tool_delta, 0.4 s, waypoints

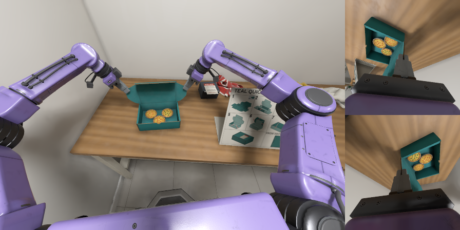R 74 390 509, -42 90 11, -22 1 -98, 2. L -244 389 483, 40 90 17, -37 -1 93, 2. Base. Camera 583, 0 78 63, 100 0 0

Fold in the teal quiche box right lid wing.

R490533504531500565498 L490468505470500435498 B500500500
